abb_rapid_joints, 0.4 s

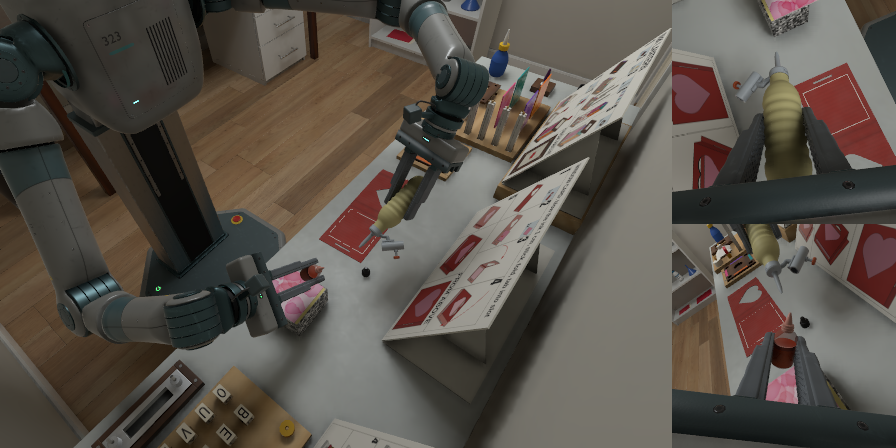R joints 29 21 -11 101 -99 88 -11, 614 -95 112, 13 86 -49, 75 -41 -52, 24. L joints 86 33 -88 80 109 -75 119, 679 113 153, -10 -44 -89, -97 25 -1, 45. Torso joints 677. Base. Camera 912 -397 778, -39 49 -78, 80 60 -2
T_ROB_R: MoveAbsJ [28.7,21.0,-10.6,101.4,-99.4,88.3,-11.4], vmax, fine, tool0;
T_ROB_R: g_MoveTo 23.8;
T_ROB_L: MoveAbsJ [86.4,33.4,-87.5,80.2,109.3,-75.4,119.0], vmax, fine, tool0;
T_ROB_L: g_MoveTo 44.6;
Set_torso [677.2];
Set_base [0.0,0.0,0.0];

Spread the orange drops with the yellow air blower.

T_ROB_R: MoveAbsJ [27.7,20.5,-10.2,101.0,-100.3,88.3,-0.4], vmax, fine, tool0;
T_ROB_R: g_MoveTo 22.3;
T_ROB_L: MoveAbsJ [90.3,24.1,-90.4,80.0,104.6,-78.6,126.1], vmax, fine, tool0;
T_ROB_L: g_MoveTo 43.6;
Set_torso [678.6];
Set_base [0.1,0.0,0.0];
